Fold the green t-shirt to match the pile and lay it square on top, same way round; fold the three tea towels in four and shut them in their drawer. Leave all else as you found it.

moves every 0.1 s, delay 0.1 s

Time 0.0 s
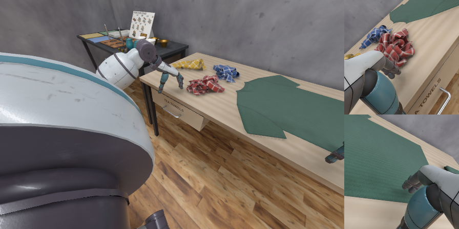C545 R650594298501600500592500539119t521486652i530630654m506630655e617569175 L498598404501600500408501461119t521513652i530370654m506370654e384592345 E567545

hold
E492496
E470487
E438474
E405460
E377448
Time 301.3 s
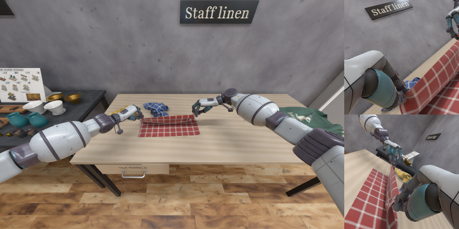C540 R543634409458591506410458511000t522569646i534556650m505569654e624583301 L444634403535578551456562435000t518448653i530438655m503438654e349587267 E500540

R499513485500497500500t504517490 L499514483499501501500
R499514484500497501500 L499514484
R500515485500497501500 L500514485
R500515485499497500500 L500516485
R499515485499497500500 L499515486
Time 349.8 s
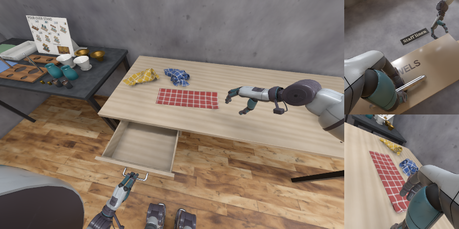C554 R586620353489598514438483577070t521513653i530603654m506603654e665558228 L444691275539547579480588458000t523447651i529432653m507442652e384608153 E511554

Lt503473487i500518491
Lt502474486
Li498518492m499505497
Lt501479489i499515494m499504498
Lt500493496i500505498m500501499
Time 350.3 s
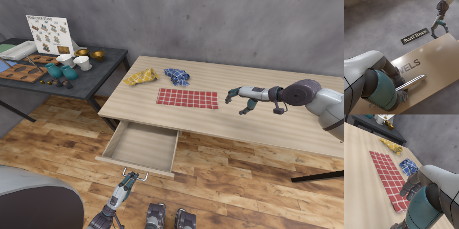C554 R586620353489598514438483577070t521513653i530603654m506603654e665558228 L444692275539547579480588458000t523445650i531433653m506443651e385608153 E511554

L500498498t499503500i500497500m500498501
Lt499504500m501497501
Li500497501m500497501
Lt499502500m500497501
Lt499503500i500498500m500497500
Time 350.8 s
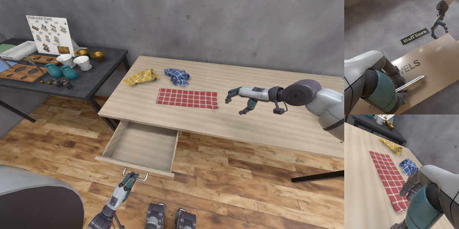C554 R586620353489598514438482577070t521513653i530603654m506603654e665558228 L444691275539547579480588458000t523450650i532429654m506441651e384608153 E511554

Lt499507501i500494500m501492501
Lt498512502i499490501m500483502
Lt499514502i499487501m500482502
Lt499513502i499489501m499484502
Lt500508501i499494500
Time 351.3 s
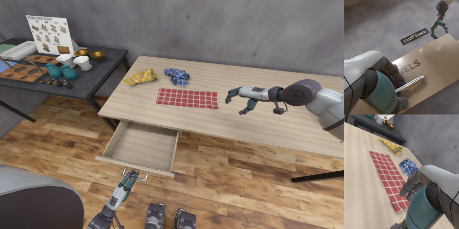C554 R586620353489598514438482577070t521513653i530603654m506603654e665558228 L444691275539547579480588458024t521463652i531416655m506422654e384608153 E511554

Lm500495501
Li500501500m500495501
Li500502500m500495501
Li500503500m500495501
Lm500494501
Lm500494502
hold
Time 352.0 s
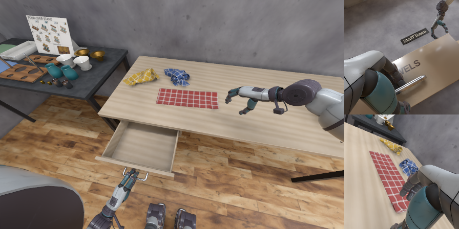C554 R586620353489598514438482577070t521513653i530603654m506603654e665558228 L444691275539547579480588458033t521469653i530416655m506416654e385608153 E511554

Lm499494502
hold
Rt500502500i500498500m500499500 L500499501i500499500m499493502
R499500501500499500500t500506500i500495500m500496500 L497494494
Ri500494500m500495500 L493488484500501501500t500501500m500493502
R498500502500498500500t500505500i500495500m500495500 L490484479t500504500i500496500m500495500
R496500502500497499500t500502500i500499500m500499500 L489480479t501508500i500492500m501496499
R494501503499495499500t501513498i500492499m500496499 L491471486499502501500t501510500i500490500m500495499
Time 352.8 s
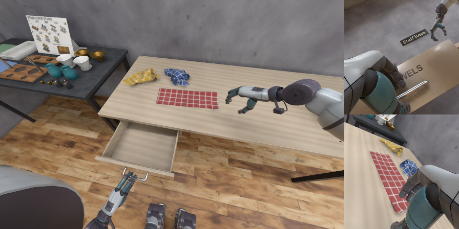C554 R585620353489598513436483575058t521519653i530597654m506598654e664559230 L441686268539548579479588457041t521471653i530413655m505408655e381598148 E511554

R493502504499494500500t500501500i500499500m500498500 L494462495497503502500
R492503506499494500500m500499500 L495456502497503501500m500498500
R491503507499494499500 L494453504497503501500t500501500
R489503508499494499500 L496456507496504503500
R487503509499494499500 L499461512495506504500
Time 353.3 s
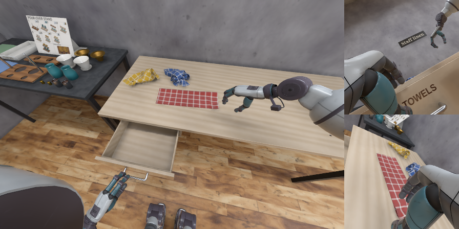C554 R581621356489599511429485568054t521521653i530596654m506596654e662562237 L437664266542554573473584453055t522480653i530404655m506404655e369577145 E511554

R485503510499493499500 L505466521494508504500
R483503512500492499500 L511469530493509505500
R482504513499492499500 L516472538493509505500
R481504513499493499500 L519474541493509505500
R482503513499493499500e490504524 L519478540493509506500
